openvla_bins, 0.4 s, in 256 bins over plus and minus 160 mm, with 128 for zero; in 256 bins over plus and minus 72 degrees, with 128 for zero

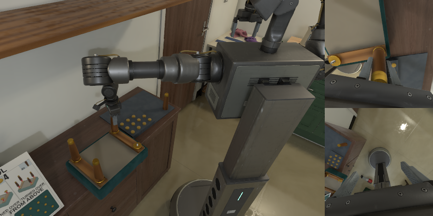R 424 -385 1116, -6 77 64, 99 -4 14, 110. L -260 67 1143, -6 77 64, -48 -58 66, 32. Base. Camera 970, 6 -77 -64

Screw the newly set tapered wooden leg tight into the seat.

128 128 128 128 128 128 255 128 128 128 128 122 123 100 128 128 128
